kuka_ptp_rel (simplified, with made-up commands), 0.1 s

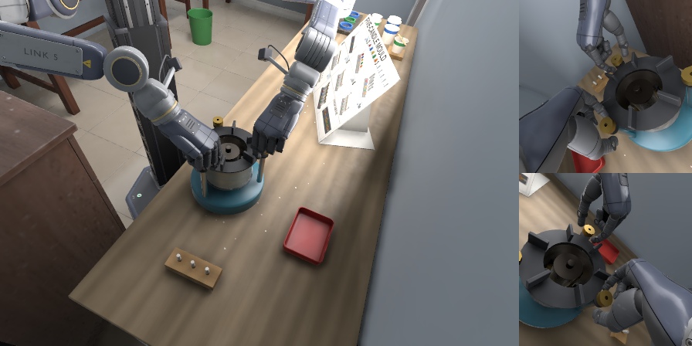R joints 42 99 -103 111 70 -44 41, 458 -61 168, -1 0 -100, 77 64 -1, 19, tips 15 23 124, 15 71 126, 6 43 74, -10 40 65, -21 39 60. L joints 45 87 -93 93 104 -53 -27, 489 87 170, 0 0 -100, -34 94 0, 20, tips 14 -23 124, 15 -71 126, 6 -44 74, -10 -40 66, -21 -39 60. Torso joints 586. Base. Camera 847 -221 649, -48 41 -77, 55 83 10

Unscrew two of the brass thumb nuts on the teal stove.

R: PTP_REL {A1 -3.24, A2 -0.67, A3 0.57, A4 0.94, A5 -4.66, A6 -8.40, A7 12.95}
R: GRIP(19.2)
L: PTP_REL {A1 -2.62, A2 -1.52, A3 2.21, A4 -4.93, A5 3.25, A6 -6.83, A7 -11.38}
L: GRIP(19.7)
